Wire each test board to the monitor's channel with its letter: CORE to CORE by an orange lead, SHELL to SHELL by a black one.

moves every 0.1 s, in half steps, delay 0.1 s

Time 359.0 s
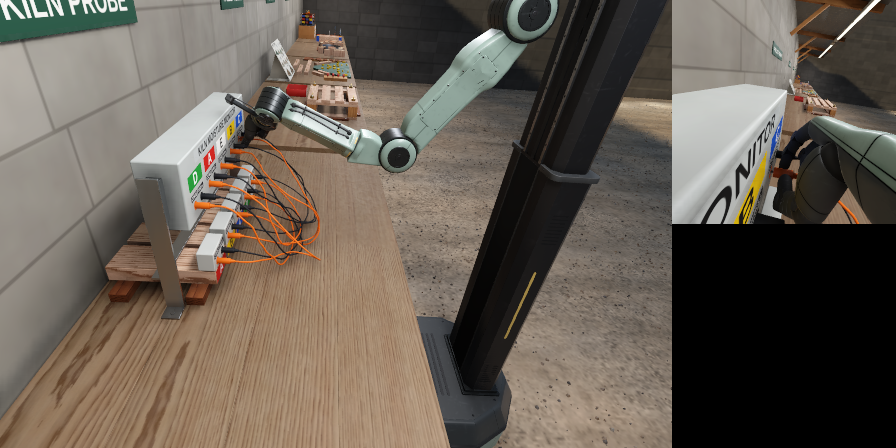C533 R439603522453585524512479597001t520540629i526567632m508554576r487552568e548588480

R526506501t503505498i500495497m499498513r500496512
R532508501t503512495i502489494m500498510r500497509
R528506501t502516493i502486492m500499503r500499503
R516506500t501517492i503485491r500500497
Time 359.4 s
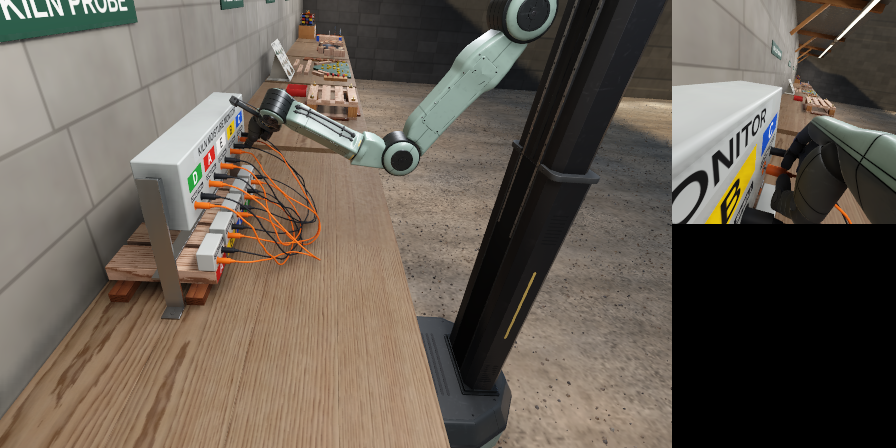C533 R443604522453585524511479597000t523541629i525567631m508552585r487549576e552591480

Rt502518491i503484490r500500497
R498498502t503519490i503484490m500500496r500501497
Rt503515492i503487492r500501497
R492496498t502511495i502490495m500500496r500501497
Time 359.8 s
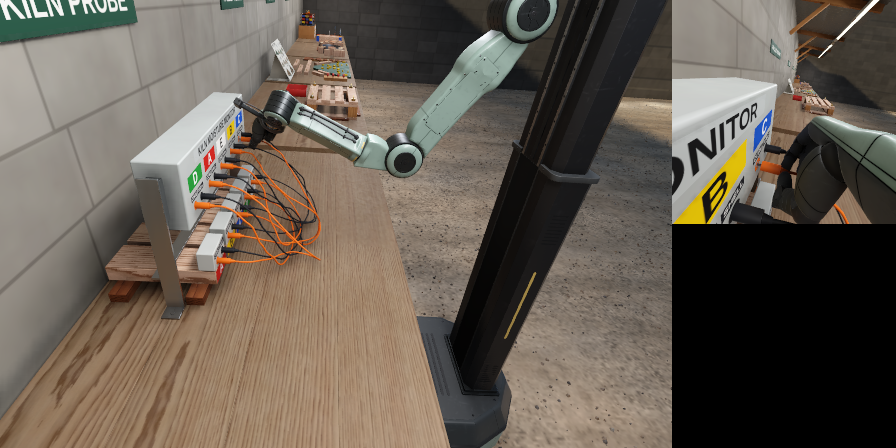C533 R445605522454585524511479597000t521544628i525564629m508552581r487549573e553592481

R488496498t502509496i501491496m500500497r500501497
R484498498t503510495i502490495m500501497r500501497
R482500496t503513493i502488493
R480502493t504515492i503486492m500501499r500501499
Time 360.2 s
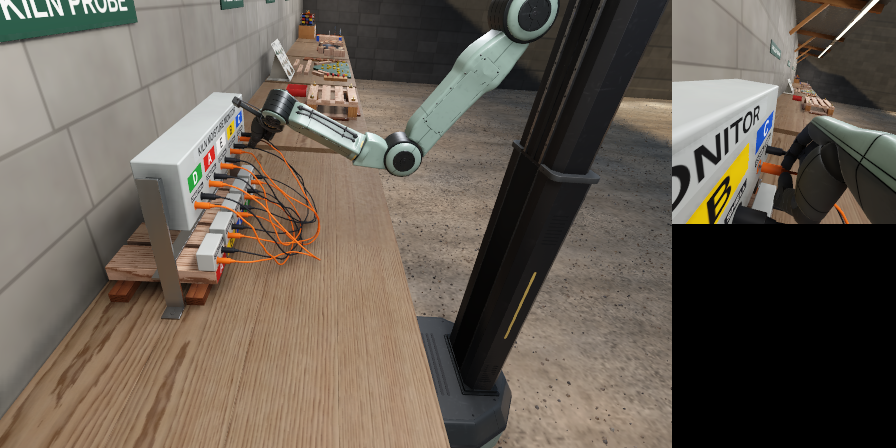C533 R444605522454585524512479597000t520544628i525564630m508553576r487551569e552591481

R476502493t504517491i502484490
R476502493t504519489i502482488
R472502491t505520488i504480487
R468502491
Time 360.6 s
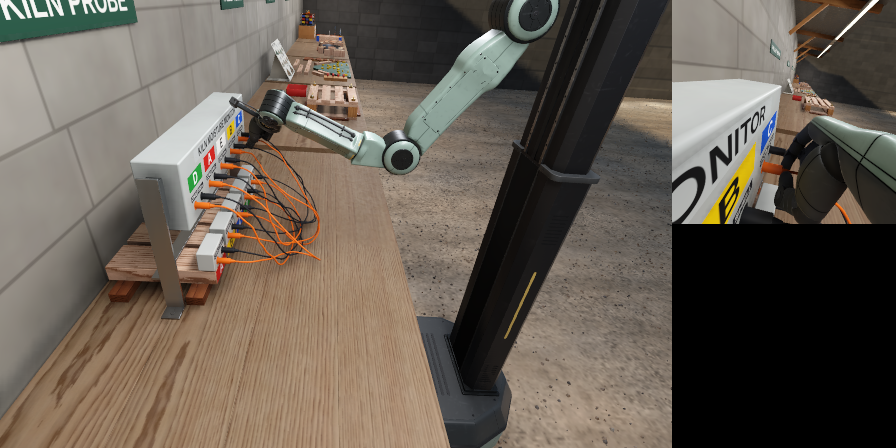C533 R442605522454585524512479597000t520545628i526565630m508554576r487552567e551590480

R464502491
Ri504480488
hold
hold
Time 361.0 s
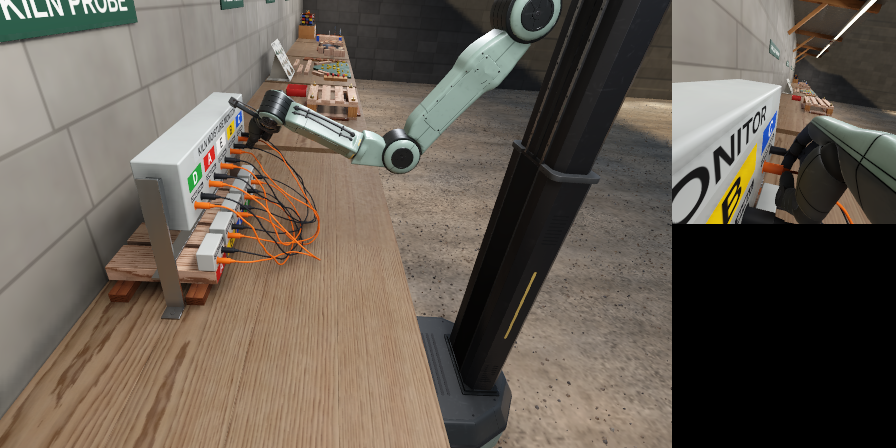C533 R442605522453585524513479597000t519546627i525565629m508554576r487552568e550589480

R474500495t506517491i504483490m500500501r500499501
R482500498t504507496i501494496m500499506r500498505
R492500500t503495501i499507500m500498509r500497508
R498500500t503490501i498512501m500499508r500499507
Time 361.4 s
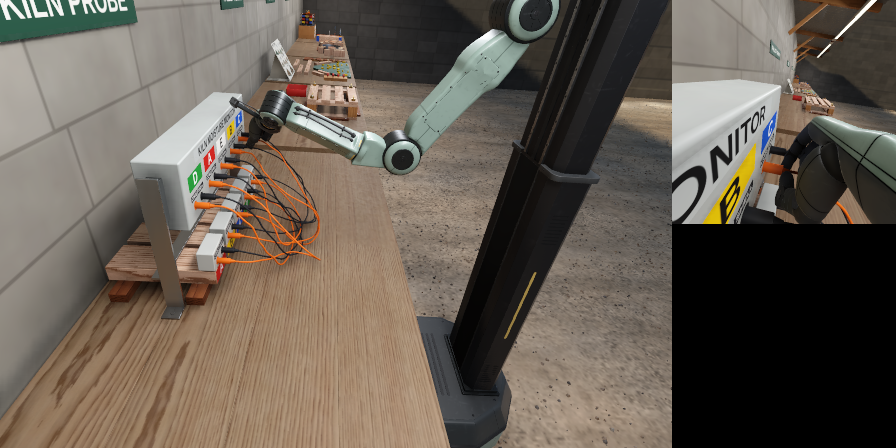C533 R442605522453585524512479597000t519546627i525566629m508553579r487550570e551590480

R502496502t503489502i498512501r500499507
R506494502t502491501i499508501m500500503r500499505
R508492502t501497501i500503501m500500505
R510490502i500499500
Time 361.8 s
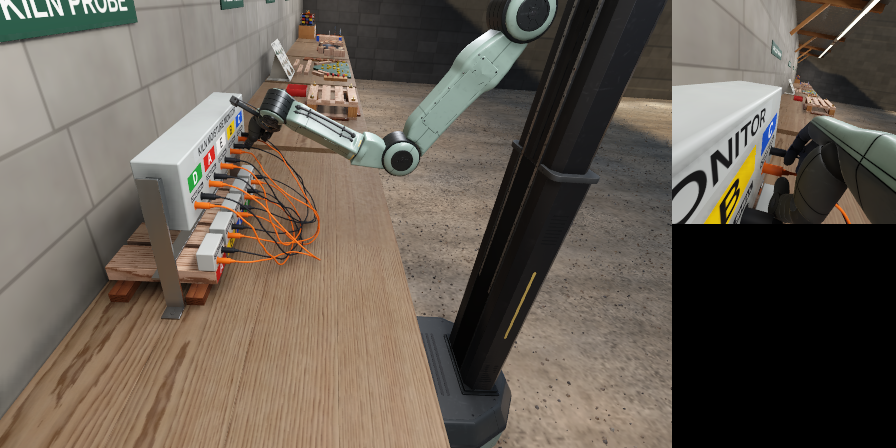C533 R442604522453585524511479597012t523534629i523578630m508552586r487548579e551590480

R516486500t499502500
R526484497
R542488493
R560492492t500498500i500502500
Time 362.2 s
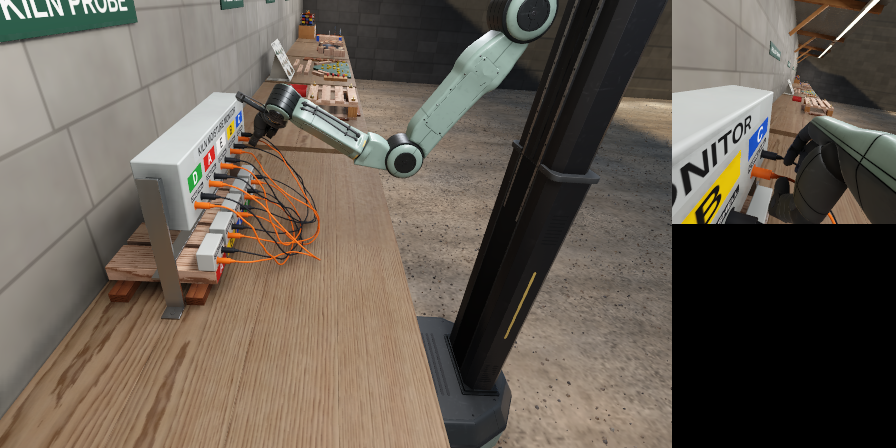C533 R447601522453585524511479597010t522536629i523577630m508552590r487548580e554592481

R576500490t500494500i499506500
R582510488t500490501i499509500
R584522488t500493501
R584530486t500496500
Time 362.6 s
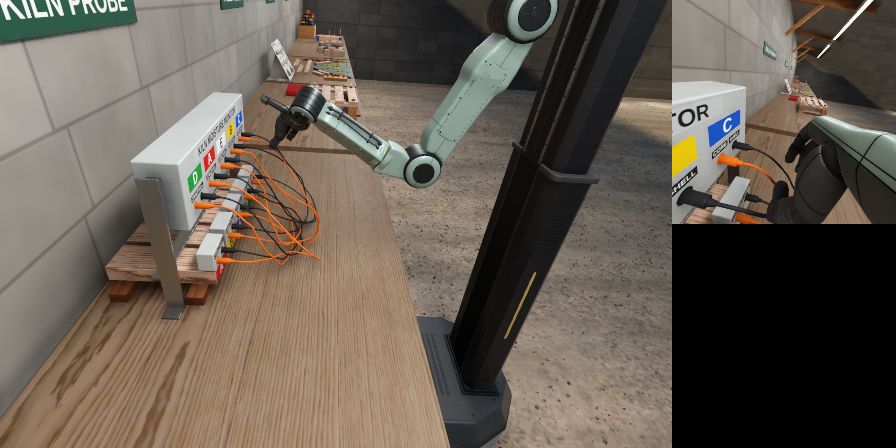C533 R464602520453585524511479597020t522529629i523584630m508552590r487548580e566598480

R580536484t500499499i500501500
R576540484
R568540486
R556536487
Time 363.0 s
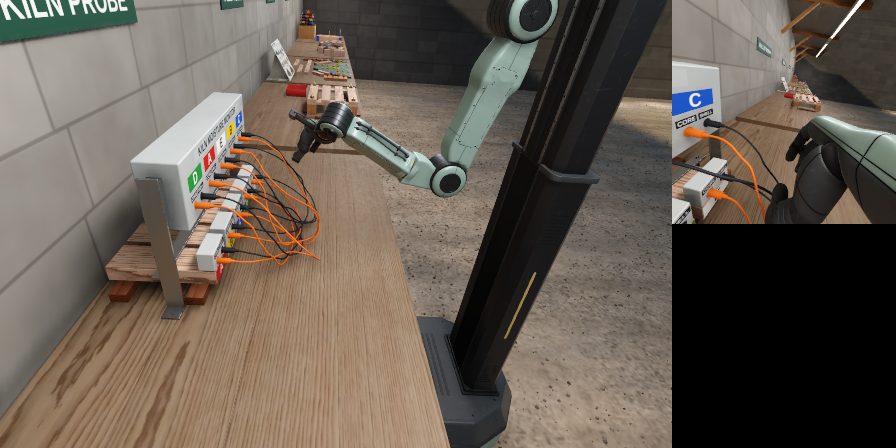C533 R482610516453585524511479597023t522527629i522586630m508552590r487548580e585604480

R538526489
R524516493
R510508496
hold
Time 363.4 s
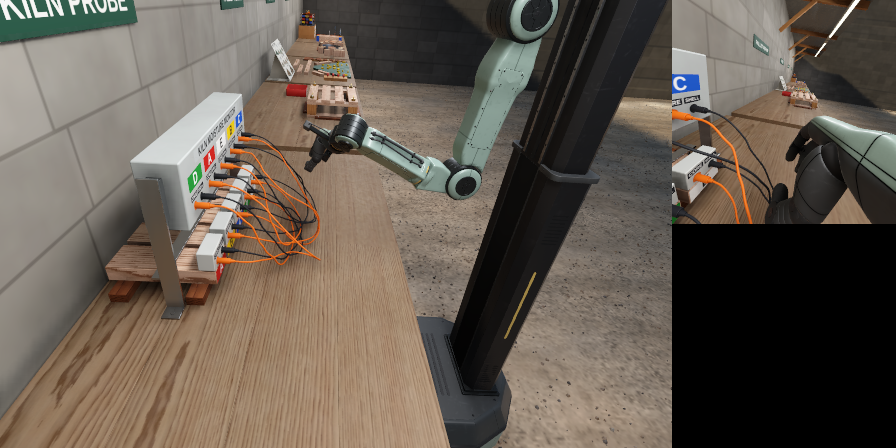C533 R490615514453585524511479597023t522527629i522586630m508552590r487548580e596606480

hold
R500500500
hold
hold
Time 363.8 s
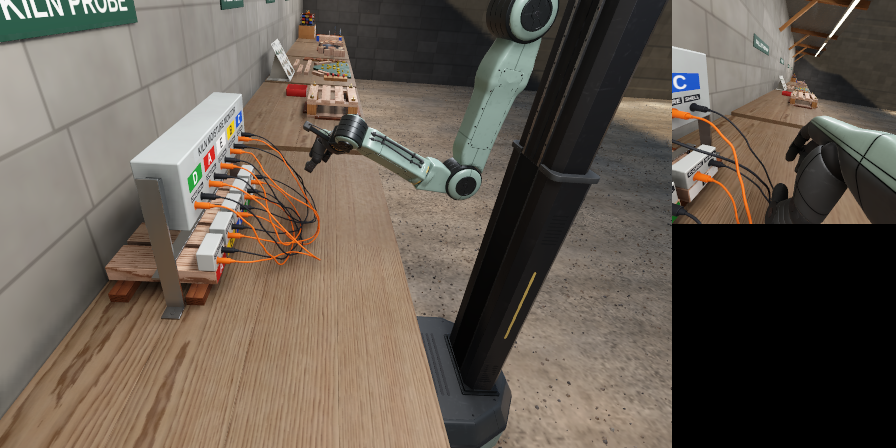C533 R489615514453585524511479597023t522527629i522586630m508552590r487548580e596606480

hold
hold
hold
hold
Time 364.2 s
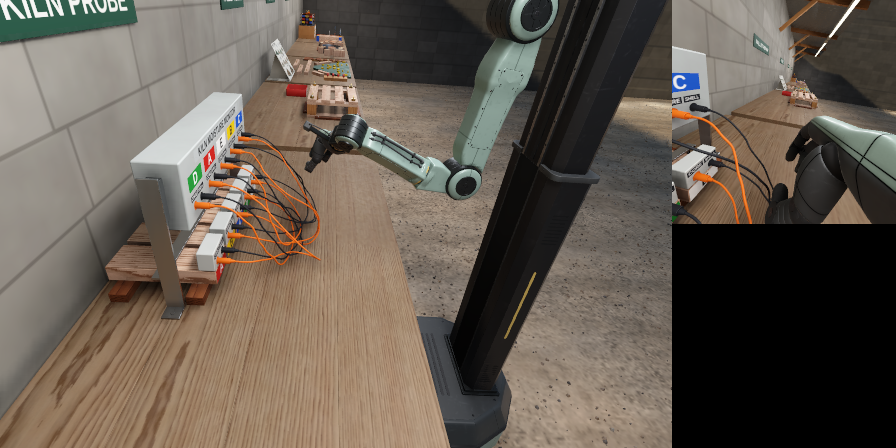C533 R489615514453585524511479597023t522527629i522586630m508552590r487548580e596606480

done
